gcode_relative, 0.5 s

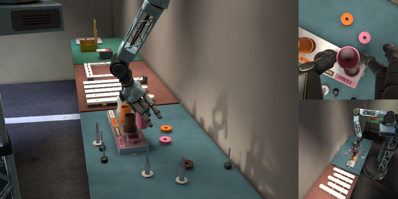R 564 121 933, 40 6 -91, 17 -98 2, 49, tips 0 -38 176, 30 95 176, 0 34 178, -30 95 176. Camera -91 -1154 1576, 44 81 -37, 88 -48 1

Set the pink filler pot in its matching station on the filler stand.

G91 G1 X-46.0 Y-28.9 Z-5.8 A0.3 B1.2 C0.0 S34.0
